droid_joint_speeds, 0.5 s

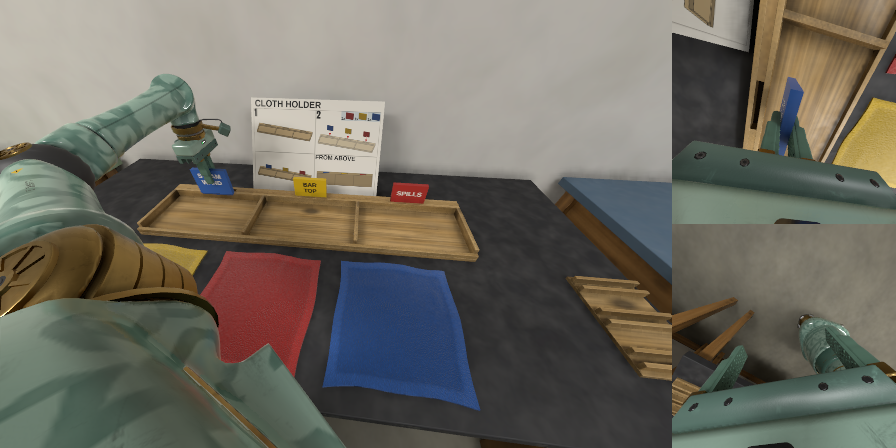R joints 83 117 -59 127 -115 120 -118, 264 -490 179, -1 0 -100, -100 -2 1, 110. L joints 118 100 -98 71 126 -120 -39, 308 716 111, 2 -1 -100, -78 -63 -1, 11. Torso joints 257. Base. Head 45 43. Camera 158 60 457, 52 51 -68, 70 -71 0

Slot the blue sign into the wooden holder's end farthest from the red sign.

[0.00, 0.00, 0.01, 0.01, 0.00, 0.01, 0.01, 0.00, 0.00, 0.00, 0.00, -0.01, 0.00, 0.01, -0.02, 1.00, 0.000, -0.017, 0.022, 0.000, 0.00, 0.00]
